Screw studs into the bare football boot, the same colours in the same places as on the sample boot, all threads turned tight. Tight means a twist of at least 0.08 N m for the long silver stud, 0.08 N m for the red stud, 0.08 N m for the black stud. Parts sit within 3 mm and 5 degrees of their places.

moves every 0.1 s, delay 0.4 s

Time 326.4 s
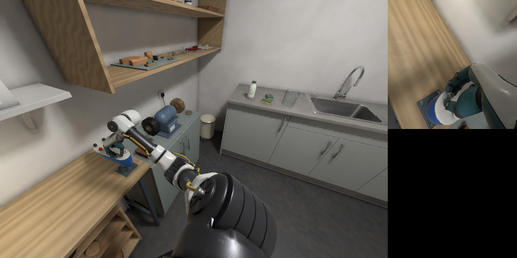C536 R403628365499600500400499491013t515531624i524559626m507559626r490540566l479539560e485611325

R500498498501533500500t505519493i498489496m500490495r500500497l501501497
R500498499500532500500
R500498499500532499500t508518494i498491497m499489495r500500497l500500498
R500498499500532499500t510519494r500500497l500500498
R500498499500532499500
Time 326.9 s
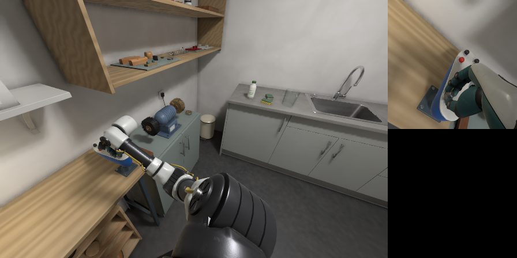C536 R403629365499600500413499549009t511535623i524558625m506559625r490540563l479539557e482620314

R500498498500532499500
R500498499501532500500t512519493r500501498l500501498
R500498499501531500500
R500497498500520499500t514519493
R499497499500508499500t515519493i497491497r499501499l500501499
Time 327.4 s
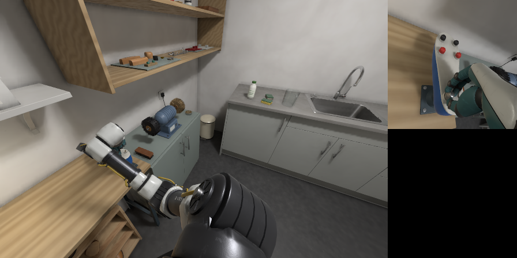C536 R403629365499600500452500588007t510535623i524556625m506558625r490540559l479540553e470620303

R500498499
Rt517519492m500488494r500502499
hold
Rt509510497i498495498m500494497r500501500
Rt499500500i500499500m499500500r500499500
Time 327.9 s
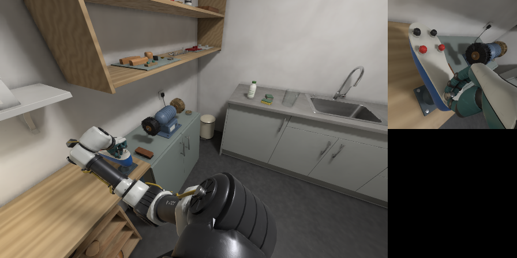C536 R403629365500600501485499599007t508535623i525556625m506558625r490541556l478541551e464618299

Rt500498500i500502500m499502500
Rt501496500i500505500m500505500
Rt504494501i501508500m501507500r500499502l500499501
Rt506495501i500508500r500499504l500499503
Rt506497501i499505500m501502500r500499507l501497504
Rt504500501i499501500l501499506
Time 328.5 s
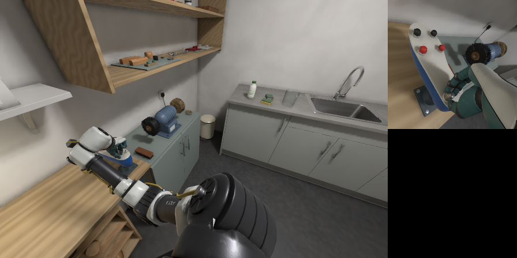C536 R403628365500600501485499599013t507532623i525558625m505561625r490541556l478541551e464618299

R501490499l500500504
R501477499r500500502l500500502
R500473499500488500500r500500502l500500502
R500484499500466500500t501500500r500500502
R501495499500449500500i499500500
